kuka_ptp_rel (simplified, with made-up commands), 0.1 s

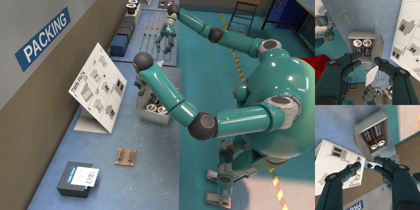R joints 88 47 -25 58 98 -98 -125, 624 -157 275, 3 68 -74, -92 31 24, 30, tips 0 -24 146, 12 23 147, -12 23 147. L joints 96 62 -49 73 -75 95 36, 584 204 272, 5 -41 -91, 100 0 6, 30, tips 0 24 145, 12 -23 146, -12 -22 147. Torso joints 443. Base. Camera 355 892 901, 18 -69 -70, -95 -30 5

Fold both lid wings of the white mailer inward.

R: PTP_REL {A1 0.73, A2 -0.48, A3 -1.77, A4 0.09, A5 -2.37, A6 -0.31, A7 -5.58}
R: GRIP(29.5)
L: PTP_REL {A1 -0.40, A2 -1.39, A3 -0.13, A4 -3.49, A5 -0.30, A6 -0.88, A7 -2.87}
L: GRIP(29.6)
L: SET_middle({middle_x 0.0, middle_y -1.0, middle_z 0.0})
